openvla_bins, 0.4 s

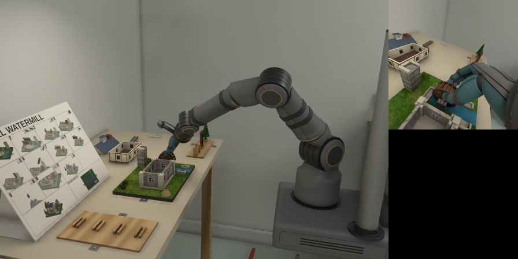R -95 84 1370, -49 78 39, 24 -30 92, 18, tips 13 22 104, 20 53 105, 6 52 106. Base. Camera 566, 1 -95 -30

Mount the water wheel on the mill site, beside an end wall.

128 129 128 128 128 128 53 127 118 130 129 133 129 128 134 130 128 128 128
